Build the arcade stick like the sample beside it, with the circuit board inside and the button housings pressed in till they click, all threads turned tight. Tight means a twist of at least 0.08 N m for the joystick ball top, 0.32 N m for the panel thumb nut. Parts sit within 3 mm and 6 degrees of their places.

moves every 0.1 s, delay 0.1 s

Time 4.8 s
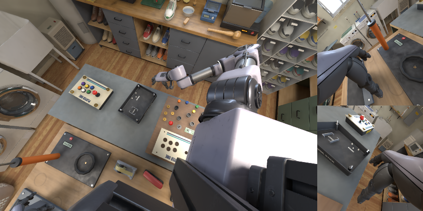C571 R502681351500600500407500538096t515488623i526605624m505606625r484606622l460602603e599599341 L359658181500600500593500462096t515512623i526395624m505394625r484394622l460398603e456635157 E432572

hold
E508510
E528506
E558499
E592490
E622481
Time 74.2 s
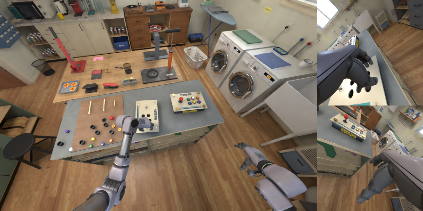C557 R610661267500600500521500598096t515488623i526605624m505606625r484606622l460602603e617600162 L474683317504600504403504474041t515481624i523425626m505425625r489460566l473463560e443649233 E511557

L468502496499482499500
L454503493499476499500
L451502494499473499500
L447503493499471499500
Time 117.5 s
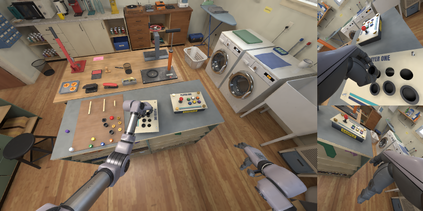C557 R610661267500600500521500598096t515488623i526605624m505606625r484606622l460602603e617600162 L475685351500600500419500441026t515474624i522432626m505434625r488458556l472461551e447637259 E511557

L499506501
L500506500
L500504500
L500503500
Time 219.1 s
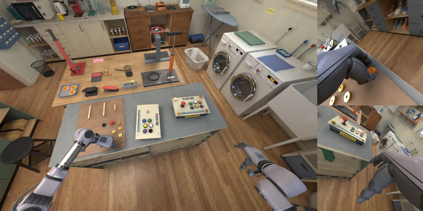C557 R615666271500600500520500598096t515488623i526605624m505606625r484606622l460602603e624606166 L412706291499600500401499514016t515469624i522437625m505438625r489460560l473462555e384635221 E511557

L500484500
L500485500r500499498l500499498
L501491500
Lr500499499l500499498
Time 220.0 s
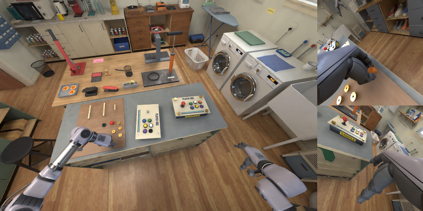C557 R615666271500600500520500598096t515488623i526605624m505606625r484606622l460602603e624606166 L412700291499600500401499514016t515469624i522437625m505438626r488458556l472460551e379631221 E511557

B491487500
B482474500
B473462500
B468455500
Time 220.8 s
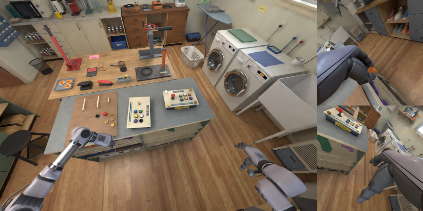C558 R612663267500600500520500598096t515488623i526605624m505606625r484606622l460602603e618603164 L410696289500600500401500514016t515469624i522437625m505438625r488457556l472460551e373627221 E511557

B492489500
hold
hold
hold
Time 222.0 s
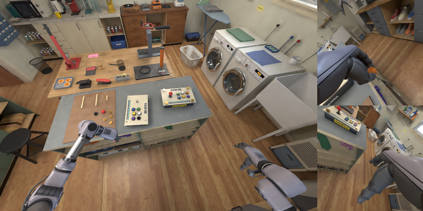C557 R614668267500600500521500598096t515488623i526605624m505606625r484606622l460602603e621608162 L423698305500600500401500514016t515469624i522437625m505438625r488457556l472460551e392643232 E511557

L534492538
L534492538
L534492539501499500500
L534492539
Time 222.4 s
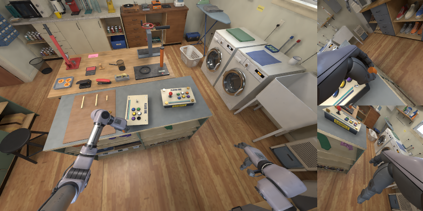C557 R614668267500600500521500598096t515488623i526605624m505606625r484606622l460602603e621608162 L436695319500600500401500513016t515469624i522437625m505438625r488457556l472460551e407647244 E511557

L534492539500499500500
L534492539
L532492537500499501500
L529494533501499501500
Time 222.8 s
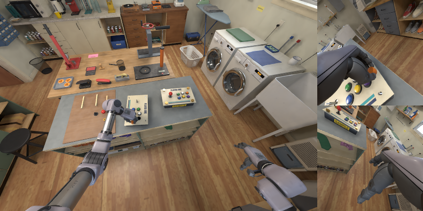C557 R614668267500600500521500598096t515488623i526605624m505606625r484606622l460602603e621608162 L450692335500600499401500512016t515469624i522437625m505438625r488457556l472460551e425644260 E511557

L522500525
L514505516t503483495i499510497
L506504508
L502501503
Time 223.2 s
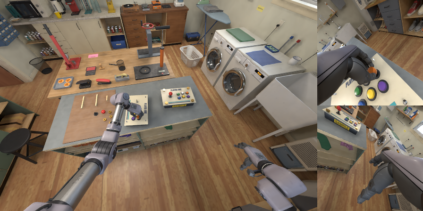C557 R614668267500600500521500598096t515488623i526605624m505606625r484606622l460602603e621608163 L459692344500600500401500511016t516469624i522437625m505438625r488457556l472460551e436637271 E511557

hold
hold
L500501500
L500503500
L500505500
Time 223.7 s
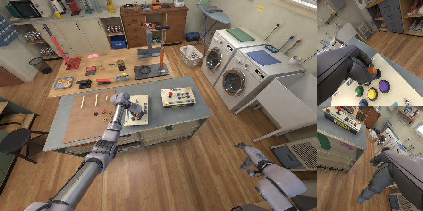C557 R614668267500600500521500598096t515488623i526605624m505606625r484606622l460602603e621608163 L459692345500600500401500511016t516469624i522437625m505438625r488457556l472460551e436637271 E511557

L499506500
L499505500
L500504500
L500504500
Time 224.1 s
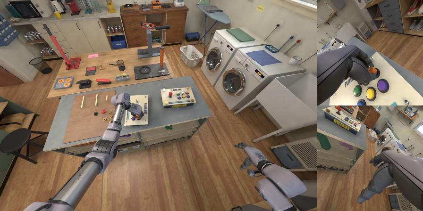C557 R614668267500600500521500598096t515488623i526605624m505606625r484606622l460602603e621608163 L459694345500600500401500511016t516469624i522437625m505438625r488457556l472460551e437636272 E511557

L500504500
L500503500
L500503500
L500503500
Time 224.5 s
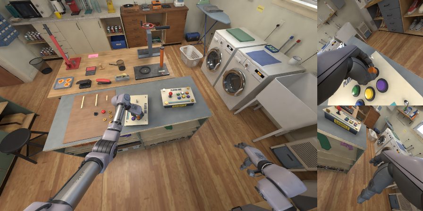C557 R614668267500600500521500598096t515488623i526605624m505606625r484606622l460602603e621608163 L459696345500600500401500511016t516469624i522437625m505438625r488457556l472460551e437636272 E511557

L500503500
L500503500
L500504500
L500504500t501482495
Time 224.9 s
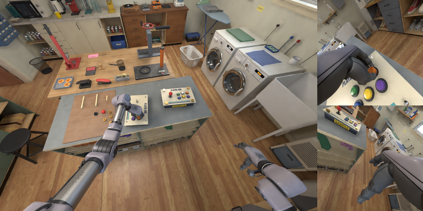C557 R614668267500600500521500598096t515488623i526605624m505606625r484606622l460602603e621608163 L459697345500600500401500511016t516469624i522437625m505438625r488457556l472460551e437636272 E511557

hold
hold
hold
L500501500500499500500t501490497i500506498m500505498
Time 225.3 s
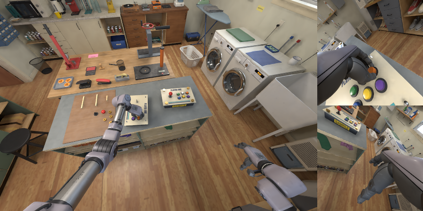C557 R614668267500600500521500598096t515488623i526605624m505606625r484606622l460602603e621608163 L459698345500600500401500511016t515469625i522438625m505438625r488457556l472460551e437636272 E511557

Lt500499500i500501500m500501500
Lt500501500i500499500m500499500
hold
Lt500500499i500498500m500498500
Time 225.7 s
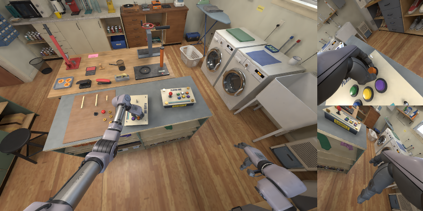C557 R614668267500600500521500598096t515488623i526605624m505606625r484606622l460602603e621608163 L459698345500600500401500510019t515472625i522437625m505438625r488457556l472460551e437636272 E511557

L500501500500499500500i500498500
Lt500503499i501494500m500495500
Lt500504500m500493500r500502504l500502504
Lt500503500i500497500r500503506l501503505
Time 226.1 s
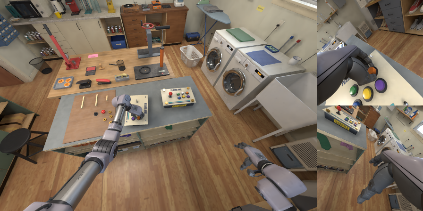C557 R614668267500600500521500598096t515488623i526605624m505606625r484606622l460602603e621608163 L459698345500600500400500509023t515473624i522434625m505436625r488457556l472460551e437636272 E511557

Lt500501500m500495500r500502508l501502506
L499498500t500502500i500498500m500498500l500501505
L498489500500499500500t500503500r500500504
L494479501500497500500t500502500i500498500l500500502
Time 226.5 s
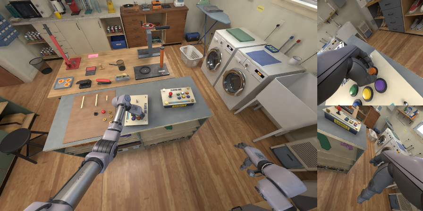C557 R614668267500600500521500598096t515488623i526605624m505606625r484606622l460602603e621608163 L459698345500600500400500509029t515475624i522431625m505430625r489460563l473462557e437636272 E511557

L481481503500491500500r500500502l500500501
L467488505500485500500l500500501
L460497505500482499500
L459502506500481499500
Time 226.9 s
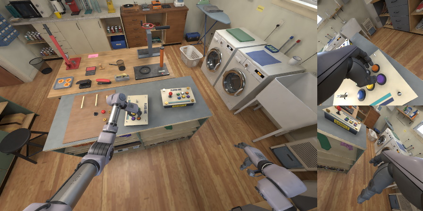C557 R614668267500600500521500598096t515488623i526605624m505606625r484606622l460602603e621608163 L451691346499600500400499497032t515477624i523430625m505429625r489460566l473463559e430638269 E511557

L460505505500482500500
L460506506500482500500
L460507506500481500500
L460506506500481500500
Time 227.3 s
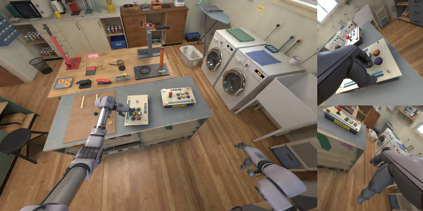C557 R614668267500600500521500598096t515488623i526605624m505606625r484606622l460602603e621608163 L434692349500600500405500470032t515477624i523430625m505429625r489460566l473463559e418639265 E511557

L460506505500481500500
L459506506500481500500
L459507506500481500500
L460506506501481500500
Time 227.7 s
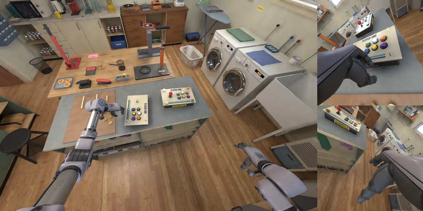C557 R614668267500600500521500598096t515488623i526605624m505606625r484606622l460602603e621608163 L417695351501600499416500445032t515477624i523430625m505429625r489460566l473463559e408637262 E511557

L460507506501481501500
L461509505500482501500
L470512504500486500500
L481513503501491500500
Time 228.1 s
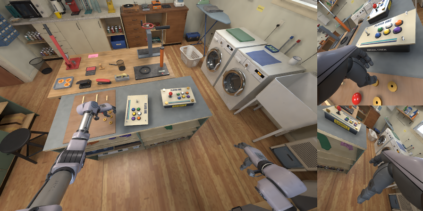C557 R614668267500600500521500598096t515488623i526605624m505606625r484606622l460602603e621608163 L401698354500600499434500425032t515477624i523430625m505429625r489460566l473463559e402635261 E511557

L490510501501495501500
hold
hold
hold
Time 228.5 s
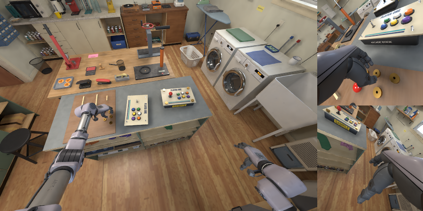C557 R614668267500600500521500598096t515488623i526605624m505606625r484606622l460602603e621608163 L395702354500600500441500419032t515477624i523430625m505429625r489460566l473463559e401634261 E511557

hold
hold
L500500501
hold
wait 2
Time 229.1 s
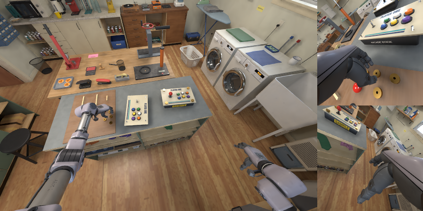C557 R614668267500600500521500598096t515488623i526605624m505606625r484606622l460602603e621608163 L395702355500600500441500419032t515477624i523430625m505429625r489460566l473463559e402634262 E511557

L501508500
L501516500
L501519500
L500516500
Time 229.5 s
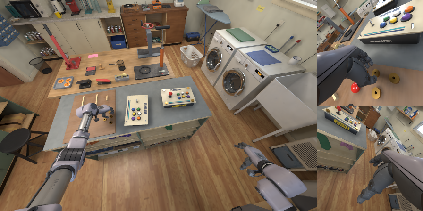C557 R614668267500600500521500598096t515488623i526605624m505606625r484606622l460602603e621608163 L396705355500600500441500419032t515477624i523430625m505429625r489460566l473463559e403634263 E511557

L500511500
L500508500
hold
hold
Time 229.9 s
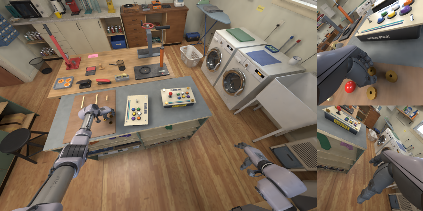C557 R614668267500600500521500598096t515488623i526605624m505606625r484606622l460602603e621608163 L396710355500600500441500419032t515477624i523430625m505429625r489460566l473463559e406632266 E511557

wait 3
Lt500497500i500503500m500503500
L499500500499499500500t500496500i500505500m500504500
L499500500499498500500t500496500m500504500
L500500500500498500500t500496500i500505500m500504500
